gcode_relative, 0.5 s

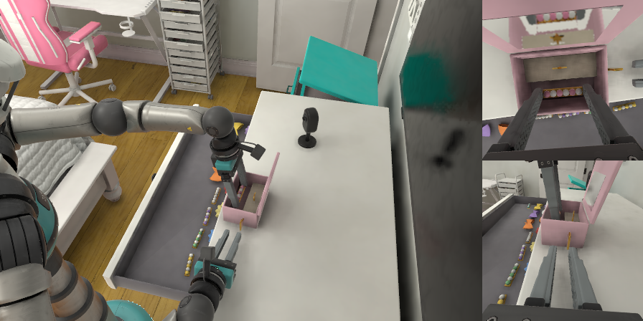R 409 -256 126, 74 60 -30, 63 -78 0, 18. L 496 -164 141, 13 -16 -98, -78 -62 0, 63. Camera 156 -672 891, 39 57 -72, 82 -57 -1

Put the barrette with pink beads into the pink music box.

T1 G91 G1 X0.0 Y-0.1 Z0.0
T2 G91 G1 X-0.3 Y0.3 Z-25.1 A0.0 B0.3 C0.0 S52.9
